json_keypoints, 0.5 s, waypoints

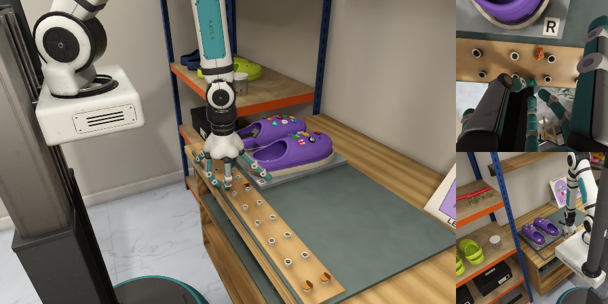R 350 -105 52, 0 1 -100, -77 -64 0, 24, tips 0 -20 146, 113 -37 129, 12 16 147, -12 17 147, -112 -36 129. Base. Camera 84 -767 541, 34 80 -49, 91 -41 -5
{"arm": {"points": [350.4, -105.5, 172.2, 367.0, -90.6, 52.2, 332.9, -119.0, 52.2], "thumb": [0.0, -20.2, 146.5], "index": [112.5, -36.8, 129.4], "middle": [11.6, 16.3, 146.9], "ring": [-11.7, 16.7, 146.6], "little": [-112.5, -36.5, 129.4]}, "base": [0.0, 0.0, 0.000]}

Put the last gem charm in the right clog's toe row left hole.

{"arm": {"points": [353.4, -108.6, 151.6, 370.9, -94.2, 31.6, 336.1, -122.6, 31.5], "thumb": [0.0, -20.5, 147.0], "index": [112.4, -36.9, 129.5], "middle": [11.9, 16.7, 146.9], "ring": [-11.6, 16.6, 146.6], "little": [-112.0, -36.7, 129.7]}, "base": [0.0, 0.2, 0.000]}
